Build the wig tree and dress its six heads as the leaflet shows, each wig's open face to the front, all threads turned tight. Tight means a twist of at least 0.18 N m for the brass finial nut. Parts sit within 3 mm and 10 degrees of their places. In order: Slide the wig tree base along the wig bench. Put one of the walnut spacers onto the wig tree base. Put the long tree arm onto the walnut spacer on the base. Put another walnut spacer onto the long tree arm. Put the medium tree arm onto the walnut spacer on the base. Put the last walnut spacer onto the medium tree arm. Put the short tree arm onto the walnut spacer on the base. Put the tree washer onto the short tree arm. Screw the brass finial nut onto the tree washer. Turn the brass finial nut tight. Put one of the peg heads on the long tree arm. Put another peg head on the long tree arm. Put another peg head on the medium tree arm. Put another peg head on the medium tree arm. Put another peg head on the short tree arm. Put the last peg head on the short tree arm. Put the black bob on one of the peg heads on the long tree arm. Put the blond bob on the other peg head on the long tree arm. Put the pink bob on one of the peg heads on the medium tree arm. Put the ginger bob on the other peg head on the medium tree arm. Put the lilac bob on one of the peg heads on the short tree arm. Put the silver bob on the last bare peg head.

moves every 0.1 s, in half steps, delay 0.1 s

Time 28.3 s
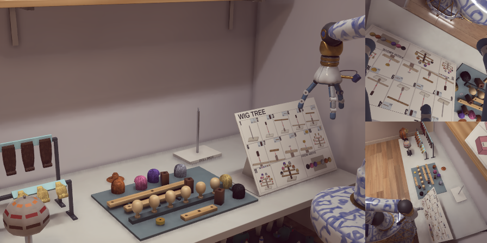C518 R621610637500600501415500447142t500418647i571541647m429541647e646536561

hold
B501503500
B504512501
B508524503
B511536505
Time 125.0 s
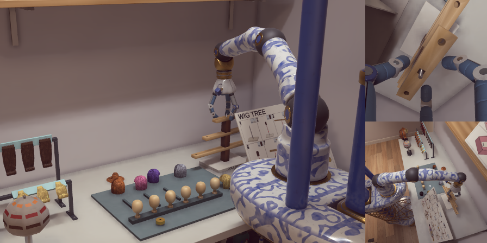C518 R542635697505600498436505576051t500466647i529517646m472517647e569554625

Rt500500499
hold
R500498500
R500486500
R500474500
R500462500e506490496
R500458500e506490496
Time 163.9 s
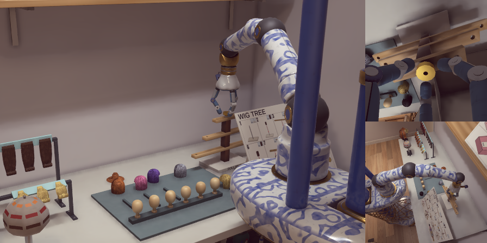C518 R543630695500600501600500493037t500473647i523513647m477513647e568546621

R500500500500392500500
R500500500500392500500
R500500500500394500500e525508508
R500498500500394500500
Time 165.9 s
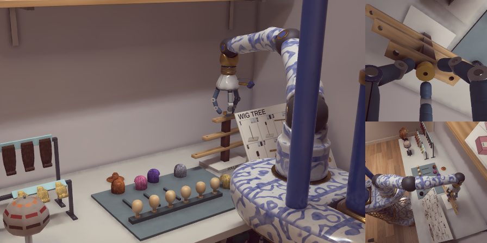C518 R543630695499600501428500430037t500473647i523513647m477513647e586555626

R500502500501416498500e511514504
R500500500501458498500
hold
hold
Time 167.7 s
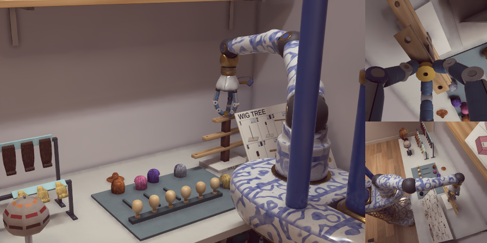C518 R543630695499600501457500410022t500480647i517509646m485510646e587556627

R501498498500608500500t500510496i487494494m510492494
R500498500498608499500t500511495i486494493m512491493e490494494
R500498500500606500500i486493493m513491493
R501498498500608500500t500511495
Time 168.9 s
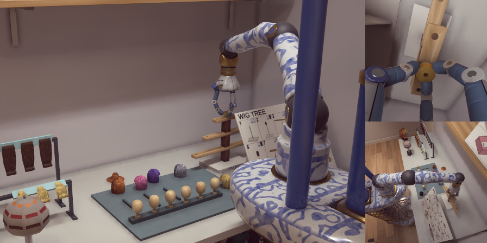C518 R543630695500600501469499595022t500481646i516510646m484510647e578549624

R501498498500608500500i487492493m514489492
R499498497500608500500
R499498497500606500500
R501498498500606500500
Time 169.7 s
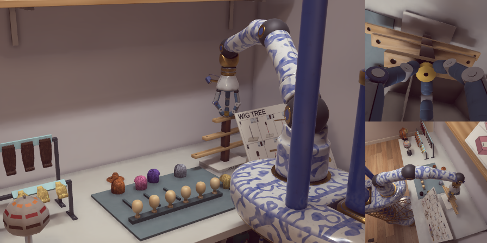C518 R543631695500600501592500539022t500481646i517509646m485510647e570546621

R499498497500608500500i485493493m512489493
R498498499500608500500
R498498499500608500500
R498498499500608500500
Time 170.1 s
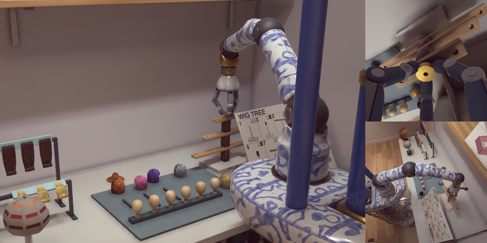C518 R543631695499600501592501462022t500481646i517509646m485510646e566546620

R498498499500584500500e490498498
R498498499500540500500
hold
R500498500500500500500t500509496i487494494m510490493
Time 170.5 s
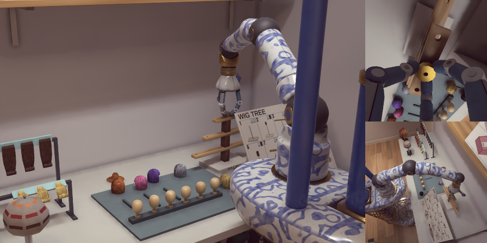C518 R543631695499600501548501412022t500481646i517509647m485509647e563545619

Rt500508497i489495495m508491494
Rt500504499i494497498m504495498
Rt500501500i500499500m501500500
Rt500499500i501500500m500501500
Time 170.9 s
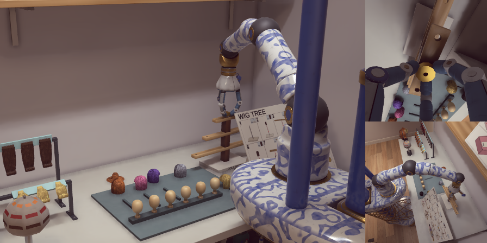C518 R543630695499600501548501412023t500480647i517510647m484509647e563546619

Rt500499500i501501500m499501500
Rt500498499i502501499m498501499
Rt500497499i502501499
Rt500495500i505503500m494503500
Rt500496500i504502500
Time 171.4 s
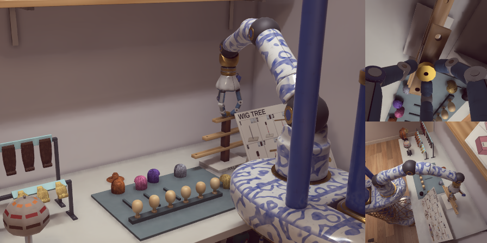C518 R543630695499600501548501412029t500477646i520511646m482511646e563546619

Rm496502500
Ri501501500
R501500498500476500500m499500500
R501498498500434500500
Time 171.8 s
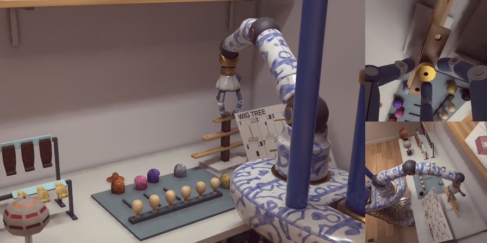C518 R543630695499600501550501413037t500474646i523513647m478514646e563546619

R500498500500404500500
R500498500500394500500
R500498500500394500500
R500498500500392500500
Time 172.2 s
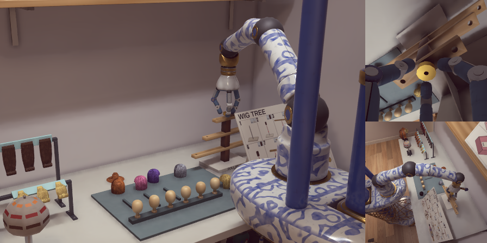C518 R543630695499600501594501465037t500474646i523513647m477513647e566545620

R500498500500392500500
R500500500500392500500e525506508
R500500500500394500500
R500500500500392500500
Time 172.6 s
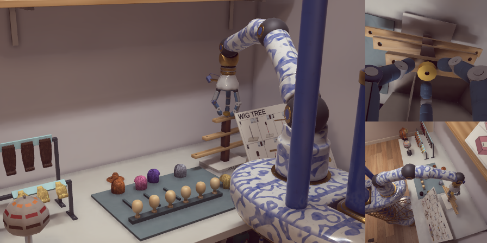C518 R543630695500600501590500543037t500474646i523513647m477513647e570546621

R500500500500394500500
R500500500500394500500
R500498500500392500500
R500498500500392500500
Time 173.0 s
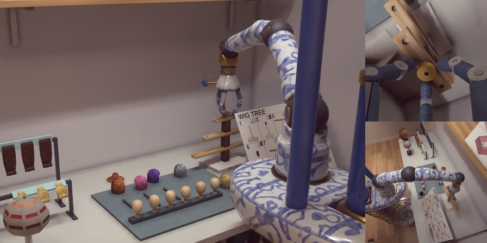C518 R543630695500600501533499594037t500474646i523513647m477513647e574547622

R500500500500390500500e522510509
R500500500500392500500
R500500500500394500500
R500500500500392500500
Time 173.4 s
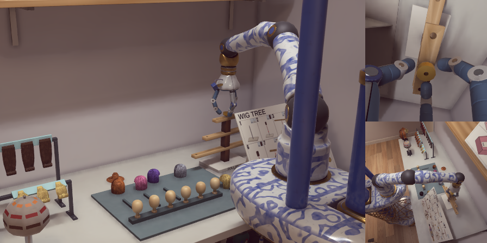C518 R543630695499600501464499593037t500474646i523513647m477513647e578549624

R498500499500392500500
R500500500500392500500
R500500500500394500500e519516507
R500500500500394500500
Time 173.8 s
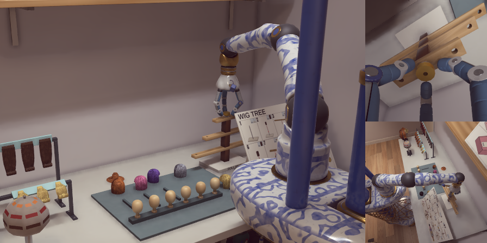C518 R543630695499600501404499530037t500474646i523513647m477513647e581551625

R500500500500392500500
R500498500501392498500
R498500499502392501500
R498502499500392500500
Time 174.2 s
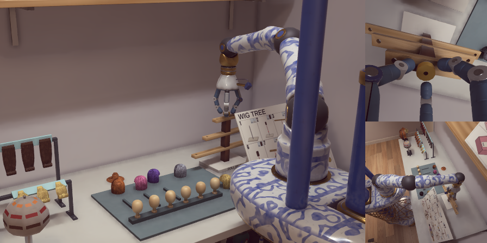C518 R543630695500600501408500462037t500474646i523513647m477513647e584554626

R501502498500392500500e517516506
R500502500500390500500
R502502501502416501500
R500500500502460501500
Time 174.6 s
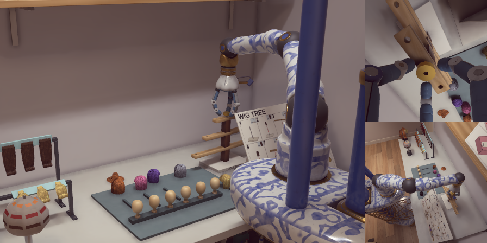C518 R543630695499600501464500407037t500474646i523513647m477513647e587557627

hold
hold
R500500500t500504500i496498500m504497500
hold
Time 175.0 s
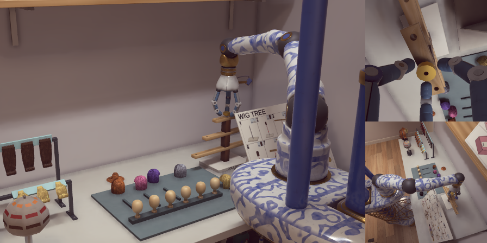C518 R543630695499600501481501402037t500474646i523513647m477513647e588557627

Rt500504500i496497500m505497500
Rt500504500i496497500m505497500
Rt500504500i496497500m505497500
Rt500502500i495498500m505497500
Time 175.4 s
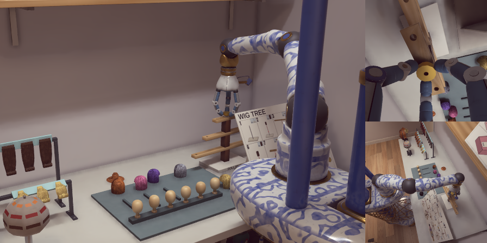C518 R543630695499600501481501402026t500479647i519510647m483510647e588557627

Ri499499500m501500500
Rt500505498i494497497m506497497
Rt500509496i488493494m511494494
Rt500512495i485492492m514492492
R500500500500524500500t500511495
R500500500498566499500
R500500500498596499500t500508496i488494494m511493494
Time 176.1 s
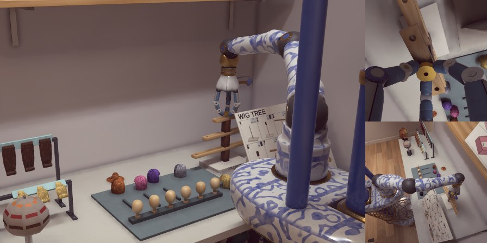C518 R543631695499600501474501403022t500481646i517509647m485509646e588557627

R500498500500606500500t500507497i489495495m510494495e491490496
R501498498500608500500t500508497i488495494m511493494
R501500498500606500500t500510496i486494493m512492493
R500500500500608500500m513492493
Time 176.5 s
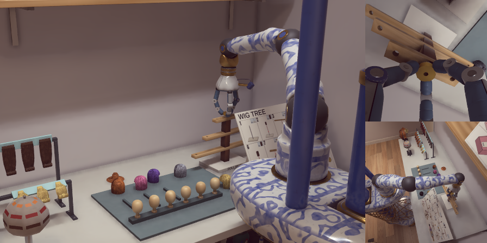C518 R543631695499600501416500447022t500480646i517509646m485509646e585554626

R500498500500608500500
R500498500500608500500e489492496
R501498498499608502500
R501500498499606502500
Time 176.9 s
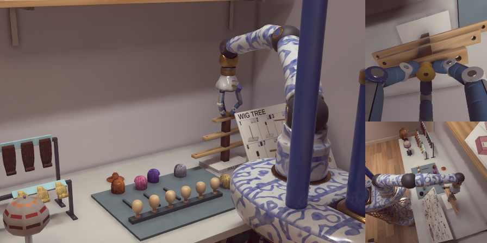C518 R543631696500600501403500524022t500481646i517509646m484509646e582552625

R499500497498608499500
R498498499498608499500
R498498499500610500500
R499500497500608500500
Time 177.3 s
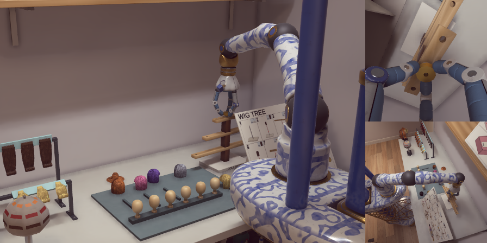C518 R543631695500600501449499586022t500481646i517509646m484509647e578550624

R501500498499608502500e489492496
R500498500500606500500
R500498500500608500500
R498500499500608500500m514490492
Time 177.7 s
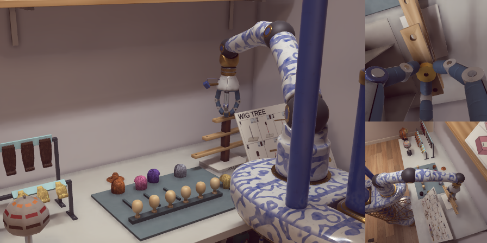C518 R543631695500600501526499596022t500481646i517509646m484509647e575548623

R498500499502608501500
R500498500500606500500e487496495
R498498499500606500500
R500500500500608500500
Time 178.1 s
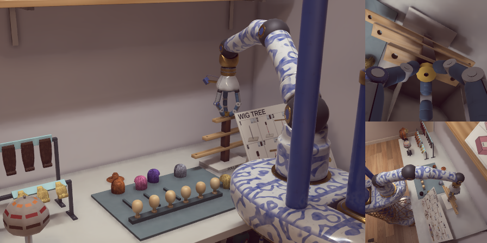C518 R543631695500600501587500549022t500481646i517510646m484509647e571547622

R500498500500608500500
R500498500500608500500
R500500500500606500500
R498498499500608500500e485498494
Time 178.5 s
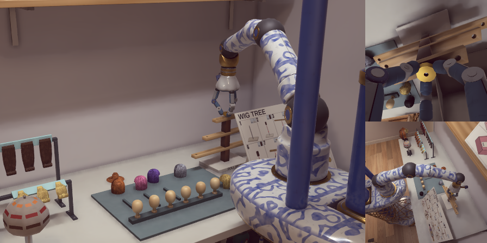C518 R543631695499600501596501471022t500481646i517509646m484509646e566546620

R500498500500608500500
R500500500500584500500
R500498500501542498500
Rt500508497i488495495m512492494
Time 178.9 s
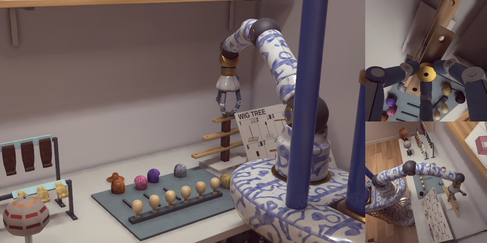C518 R543631695499600501552501414022t500481646i517509646m484509646e563546619

R500498500500500500500t500506498i490497496m510493495
hold
Rt500503499i495498498m505496498
Rt500501500i500499500m501500500
Rt500499500i501500500m499500500
Rt500499499m499501499
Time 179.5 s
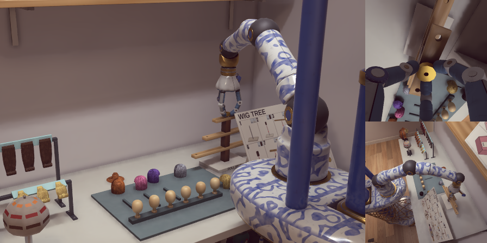C518 R543631695499600501548501412024t500480647i518510647m483510647e563546619

Rt500498499i501501499m498501499
Rt500497499i502501499m498501499
Rt500495500i505503499m494503500
Ri504502500m495503500
hold
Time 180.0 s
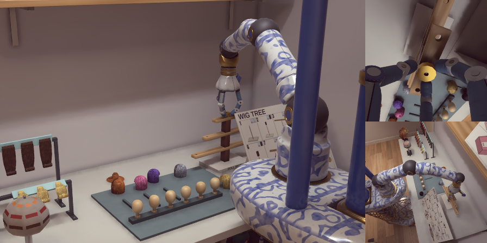C518 R543631695500600501548501412030t500476646i520511646m481511646e563546619

hold
R501500498500476500500
R500500500500434500500
R500498500500404500500
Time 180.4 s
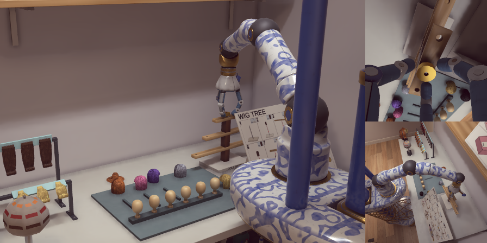C518 R543631695500600501549501413037t500474646i523513646m477513646e563546619

R500496500500394500500
R500496500500392500500
R500498500500390500500e526502506
R500500500500392500500
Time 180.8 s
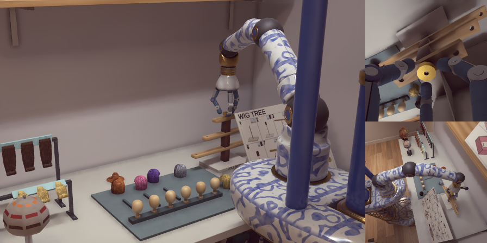C518 R543630695500600501597501474037t500474646i523513646m477514646e566546620

R503500499500394500500
R501500498500392500500
R500500500500392500500
R500500500500392500500
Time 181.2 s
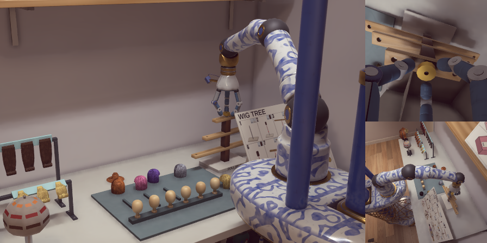C518 R543630695500600501586500551037t500474646i523513646m477514646e571547621

R500498500500392500500
R502498501500392500500e525508508
R500500500500392500500
R500500500500392500500
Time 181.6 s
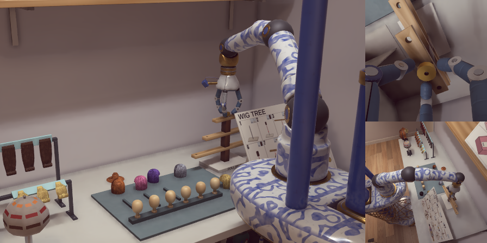C518 R543630695500600501523499597037t500474646i523513646m477514646e575548623

R500500500500392500500
R500498500500394500500
R500500500500394500500
R498500499500392500500e519514507
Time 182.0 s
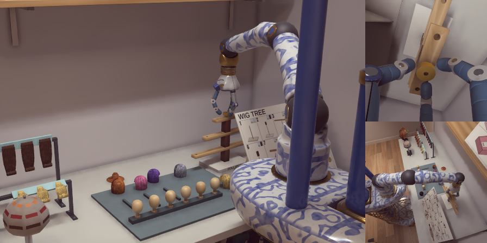C518 R543630695500600501446499584037t500474646i523513646m477514646e579549624

R500500500500390500500
R502498501500392500500
R500500500500392500500
R498500499500392500500
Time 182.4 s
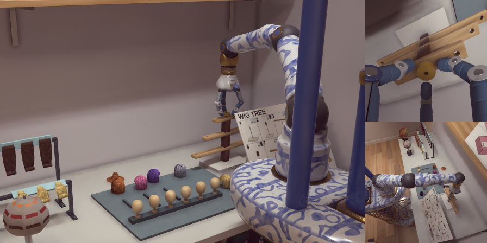C518 R543630695499600501402499520037t500474646i523513646m477514646e582552625

R500500500500394500500
R500500500502394501500e517514506
R500502500503392499500
R503502499501392498500
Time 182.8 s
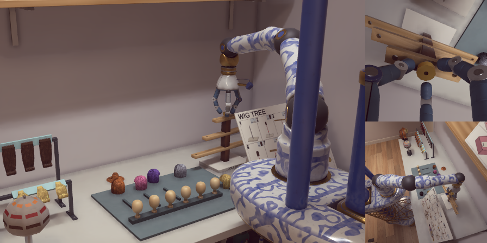C518 R543630695499600501418500443037t500474646i523513646m477514646e585555626

R498502499500392500500
R500500500500416500500
R502500501500460500500
hold
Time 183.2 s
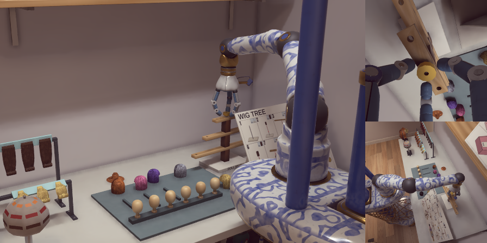C518 R543631696499600501472501404037t500474646i523513646m477514646e587557627

R500500500500500500500
Rt500504500i496498500m504497500
Rt500510500i491495500m509495500
Rt500503500i496498499m504497499
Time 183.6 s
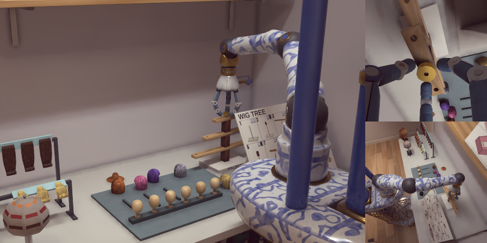C518 R543630696500600501482501402034t500476646i522512646m478513646e587557627

Rt500511496i485492493m515492493
Rt500519490i476486485m524486485
Rt500525486i470483479m529483479
R498498499500524500500t500518491i477487486m522487486e504502500
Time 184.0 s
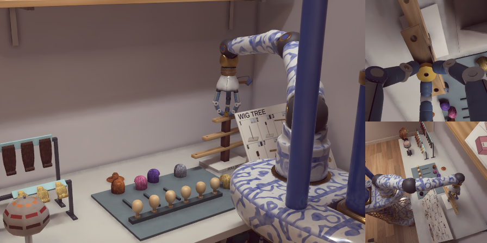C518 R543631696500600501482501402021t500482645i516508645m484509645e587557627

R498498499500566500500t500515492i480490488m519489488
R498498499500596500500t500516491i478490487m520487487
R500498500500604500500t500518491i476490486m521485486
R500498500500606500500t500520489i473489483m524484483
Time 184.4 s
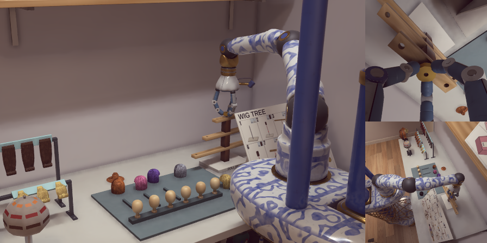C518 R543631695500600501443501418021t500482645i517507645m485510645e587556627

R498498499500608500500t500522487i470488480m526482480
R498498499500606500500
R500498500499606502500e491492496
R500498500499606502500
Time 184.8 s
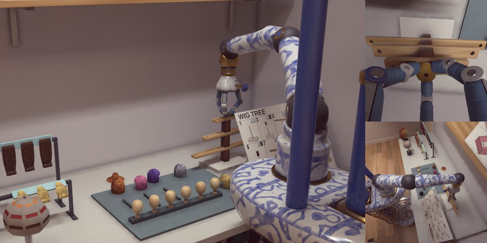C518 R543631695500600501400500492020t500482645i516506645m485510645e583553626

R500498500500606500500
R499500502500600500500
R499500502500588500500i470489480m526481480
R500500500500578500500e492496499
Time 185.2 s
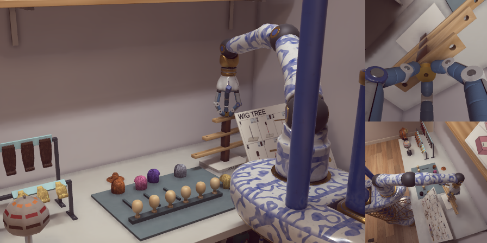C518 R543631695499600501422499562020t500482645i516506645m485510645e580551624

R500502500500572500500
R500502500500566500500i470490480m525480480
R500504500500560500500t500519490i472492483m522481483
R500504500500556500500t500516492i474494486m519482486
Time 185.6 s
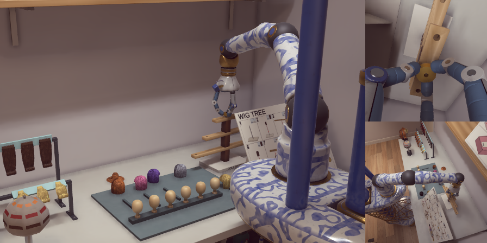C518 R543631695500600501462499593020t500483645i516506645m485511645e578550624

R502504501500554500500t500519490i472493484m522480483
R502506501500552500500t500521488i469491481m525479480
R502506501500550500500m525478480
R502504501497546501500i469492481
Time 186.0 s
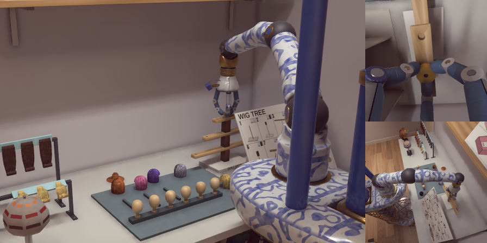C518 R543631695500600502496498600020t500483645i516506645m485511645e576548623

R502504501497542501500
R502506501500538500500
R502506501500534500500
R502504501500526500500i468494481m524477480
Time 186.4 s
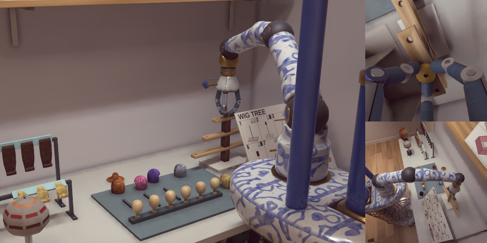C518 R543631695499600501530499595020t500483645i516506644m485511645e574548623

hold
hold
hold
R503504499498510499500i468496481m523476480
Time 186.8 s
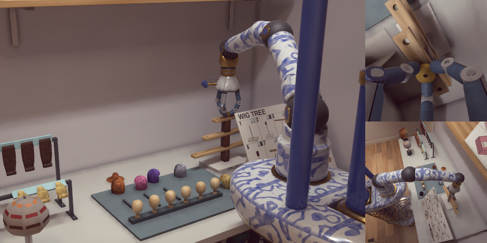C518 R543631696499600502538499592020t500483645i516505644m485511645e574548622

R503504499498518499500
R503506499500522500500
R503504499500520500500e506500502
R503504499498512499500
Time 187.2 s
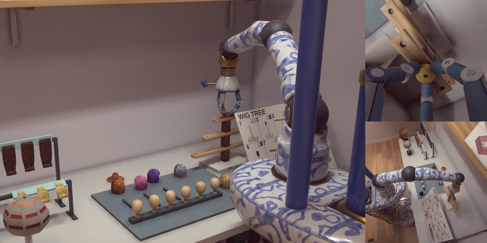C518 R543631696499600502549499587020t500483645i516506644m484511645e573548622

Ri468497481m523475479
R503504499500502500500
hold
hold
